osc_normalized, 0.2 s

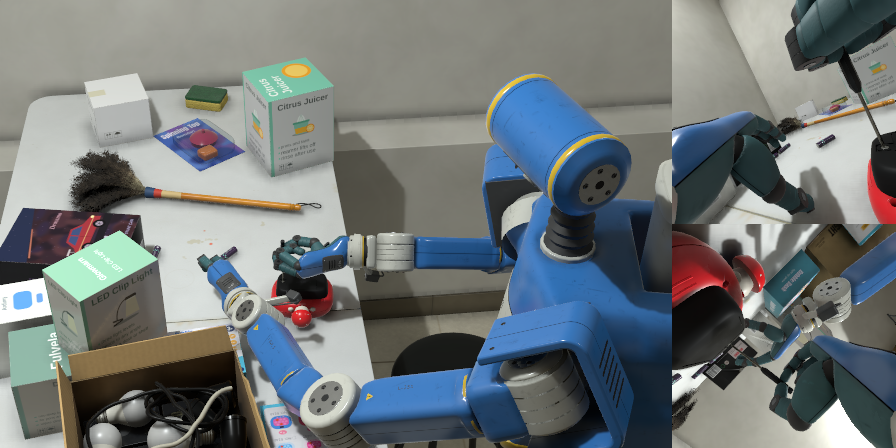R 531 -306 144, 85 -53 0, 53 85 0, 0, tips 18 36 106, 19 54 107, 7 45 66. L 635 -290 50, 21 -62 -76, -65 49 -58, 85, tips 15 3 124, 21 -97 125, 4 -97 125. Base. Camera 262 1216 1363, 8 -79 -60, -99 -11 0

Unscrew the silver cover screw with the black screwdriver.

[-0.001, 0.002, -0.008, 0.000, 0.000, 0.000, 1.00, 0.000, 0.000, 0.000, 0.000, 0.000, 0.000, 0.000, 0.000, 0.000, 0.000, 0.000, 0.000, 0.000, 0.000, 0.000, -0.77, 0.000, 0.000, 0.000, 0.000, 0.000, 0.000, 0.000, 0.000, 0.000, 0.000, 0.000, 0.000]
